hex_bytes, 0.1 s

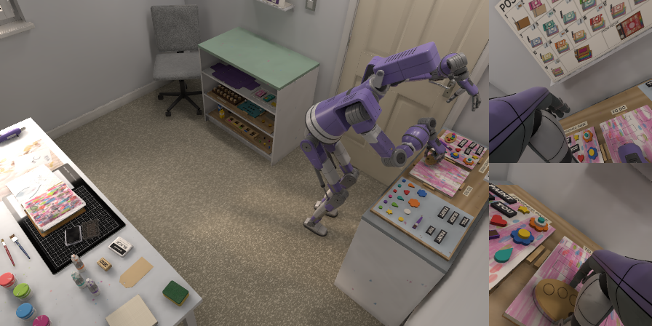R 1063 1379 1382, 0 100 0, 72 0 -70, 36, tips 15 11 124, 15 80 125, 6 44 67, -10 41 59. L 1086 1041 1419, 0 100 0, -84 0 54, 96, tips 15 12 123, 21 -106 124, 4 -106 125, -13 -107 122. Base. Camera 1440, 1 72 70, 100 -1 0

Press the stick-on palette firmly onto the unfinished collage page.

80180582A7FF7FE80FC78800800800800800800800800800800800800800800800800800800000800800800800800800800800800800800800800800800
